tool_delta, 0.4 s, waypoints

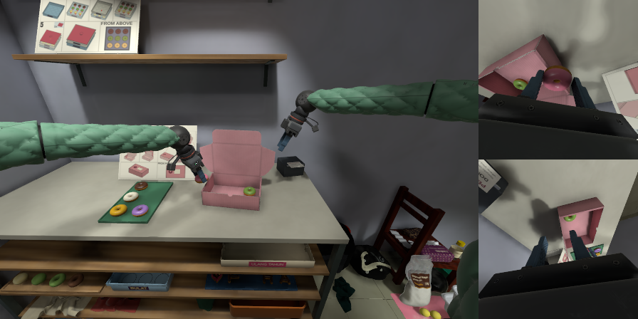R 185 280 742, -41 91 3, -13 -3 -99, 44. L -173 399 677, 26 94 22, -66 0 75, 55. Base. Camera 509, 0 42 91, 100 0 0

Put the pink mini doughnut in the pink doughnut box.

R500500500 L420440550503500507499 B500500500
